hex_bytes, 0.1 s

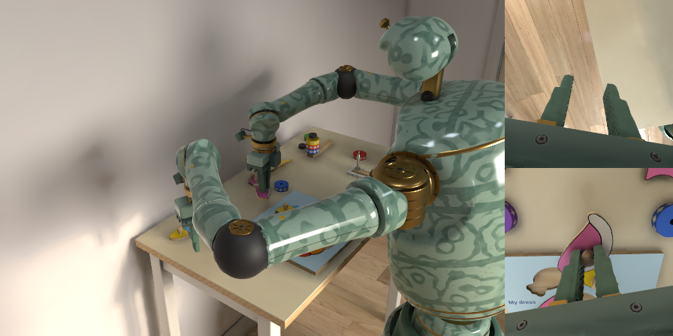R 12 754 1236, -1 100 1, 47 -1 88, 13. L -123 702 913, 0 100 -1, 91 0 42, 36. Base. Camera 826, -1 49 87, 100 3 0

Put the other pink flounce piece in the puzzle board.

7527FD7EE8088149D2EA8800800800800800800AD1800800800
